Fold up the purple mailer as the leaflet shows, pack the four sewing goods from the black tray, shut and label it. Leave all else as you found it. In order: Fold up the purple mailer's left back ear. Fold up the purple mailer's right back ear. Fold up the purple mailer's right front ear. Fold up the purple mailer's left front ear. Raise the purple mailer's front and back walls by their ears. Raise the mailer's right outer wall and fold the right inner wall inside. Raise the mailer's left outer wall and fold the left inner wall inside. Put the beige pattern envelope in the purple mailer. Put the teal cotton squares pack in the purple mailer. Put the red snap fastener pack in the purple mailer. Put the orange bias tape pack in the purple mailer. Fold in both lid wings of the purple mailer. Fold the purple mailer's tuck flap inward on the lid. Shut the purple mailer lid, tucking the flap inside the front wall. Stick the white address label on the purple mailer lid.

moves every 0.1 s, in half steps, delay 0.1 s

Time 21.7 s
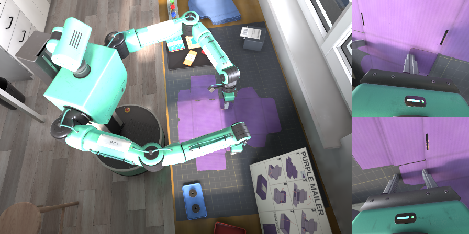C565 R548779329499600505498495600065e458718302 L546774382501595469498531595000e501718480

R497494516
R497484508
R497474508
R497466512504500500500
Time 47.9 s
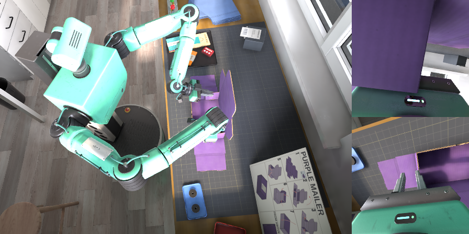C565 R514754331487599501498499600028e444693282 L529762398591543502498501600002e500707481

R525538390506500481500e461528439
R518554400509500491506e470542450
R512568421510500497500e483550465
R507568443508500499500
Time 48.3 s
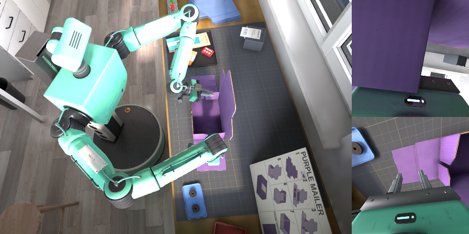C565 R519763309499600507498493600046e436697268 L529762398591542502498501600002e500707481

R504556470
R501538488
R500518500
hold
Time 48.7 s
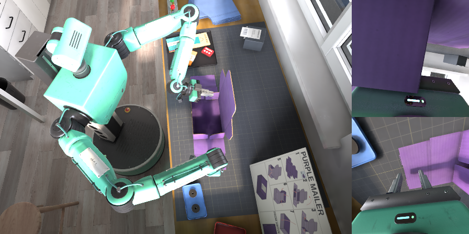C565 R520774303499600509498491600046e434705265 L529762398591542502498501600002e500707481

R498500502
hold
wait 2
R502510500
R506520500
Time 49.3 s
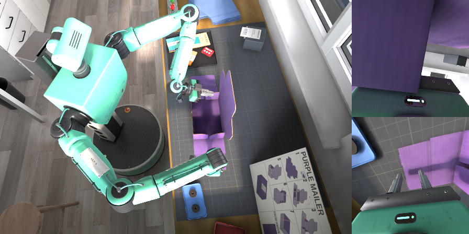C565 R520775303499600509498491600046e434706265 L529762398591542502498501600002e500707481

R504524502
R500518506
R499510512
R498502518
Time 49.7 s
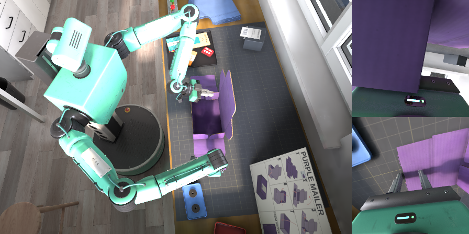C565 R521779303499600509498491600046e435708265 L529762398591542502498501600002e500707481

R498498520500498500500
R499490516e505492508
R500468518e503482508
R498448522e503476508
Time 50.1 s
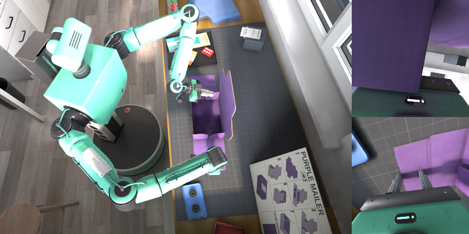C565 R521779305499600507498492600047e436707266 L529762398591542502498501600002e500707481

R497438534e505474512
R497442540e507478513
R499464532e507488511
hold
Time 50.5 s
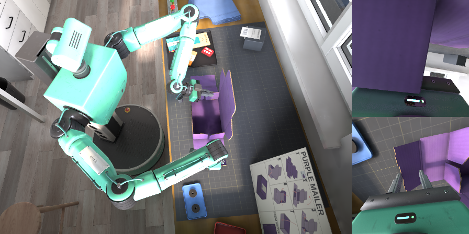C565 R521767309499600507498493600047e436701268 L529762398591542502497501600002e500707481

hold
R499502506
R500502502504500500476
R500510474508500499500
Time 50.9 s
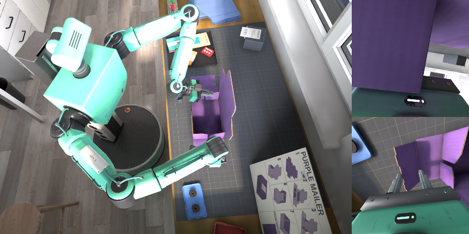C565 R521765310499600507498493600047e436700268 L529762398591542502497501600002e500707481

R501520442510500501460
R500528428512498501474
R500528430514498501500e480530476
R500542450520500500500
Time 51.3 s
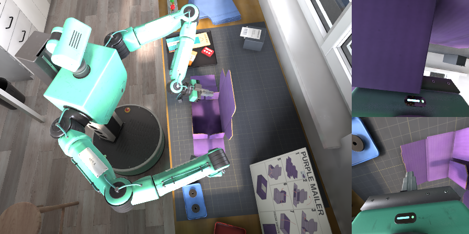C565 R521769300499599513498487599000e433705264 L529762398591542502497501600002e500707481

R500558480524502500500
R499542514528500500500
R499506536532500499500
R497468538536500501500
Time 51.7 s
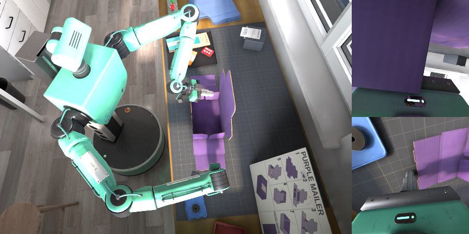C565 R521778295498595530498470595000e431714260 L529762398591542502498501600002e500707481

R497442532536500501510e498508498 Le502508496
R497430540534498501500
R498428546530500499525
R502440548526504494500
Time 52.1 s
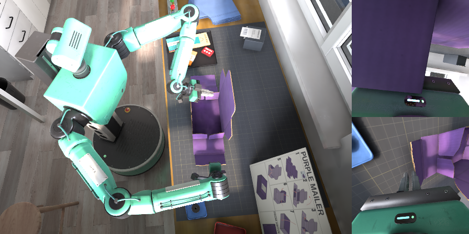C565 R521768302498585553498447585009e430716259 L529762398590543502497501600002e500707481

R504456550521510488527
R509476555519514484500e483508485
R511492563516516481518
R514508567512518479500
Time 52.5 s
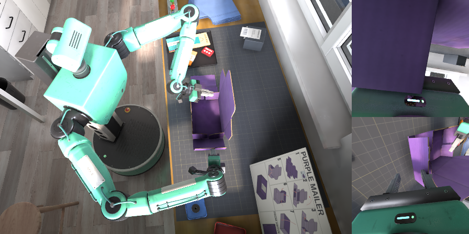C565 R522759311506576565499435576057e427717256 L529762398590542502497501600002e500707481

R513518565510520481504
R515520559508522481500
R514516553504522480493
R514504547500522480500e496496496
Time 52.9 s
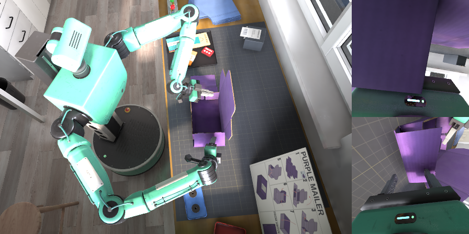C565 R525760324525567570499428570076e423722253 L529762398591542502497501600002e500707481

R512492543497520482495e498476498
R506484546491512487500e515462511
R500484552486504495497
R498492554474500500500
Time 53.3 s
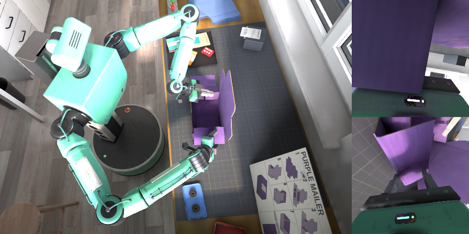C565 R527760335545563563499430571064e423718253 L529762398591542502497501600002e500707481

R498502552462500499497
R499510538452500498500
R498514522446500498500e543414563
R497522510444500501500e544422571
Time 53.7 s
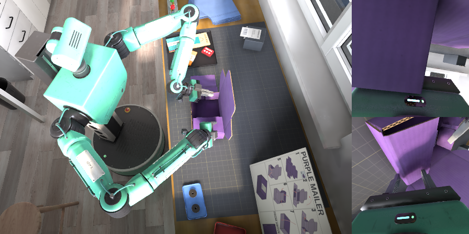C565 R527760345546577545498450587059e431703262 L529762398591542502497501600002e500707481

R499526506448500500500e542440571
R498520504468500501500
R500510502488500501497
hold
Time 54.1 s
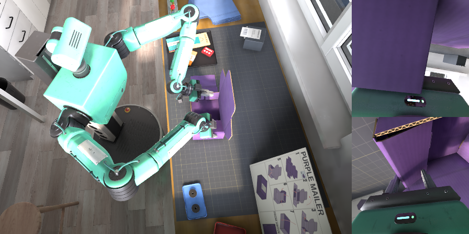C565 R527764346546587516498483599059e438689274 L529762398591542502497501600002e500707480

hold
hold
hold
R502520498484498499497
R503540494470498500491
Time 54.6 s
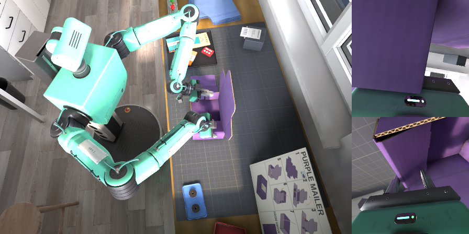C565 R527764346546588514498485599055e438689275 L529762398591542502497501600002e500707481

R505546492476500500500
R507542491492500501490
R505528486500500500486
R503516484502500502473e500510494
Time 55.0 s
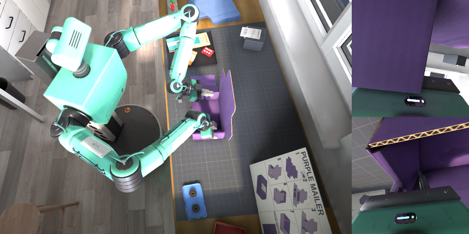C565 R528771344547588501498500600039e442689280 L529762398590543502497501600002e500707481

R501504482
R501502482500500500490
R501502486498500500490
R501502488496500500490
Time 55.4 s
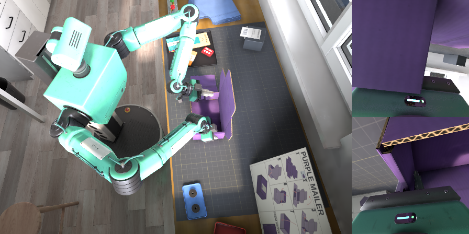C565 R529772342547588504497497600020e441690278 L529762398591542502497501600002e500707481

R501504490496500500490
R499504492496500500492
R500504494498500500493
R500504498498500500495
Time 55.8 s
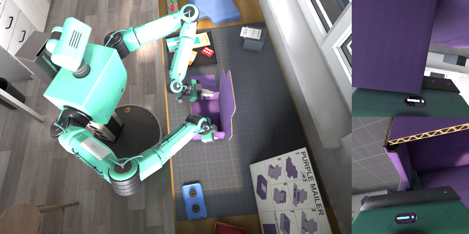C565 R529772341547588503497498600010e441689278 L529762398591542502497501600002e500707481

R500504498498500500495
R500504498500500500495
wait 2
R500516498
R500528498
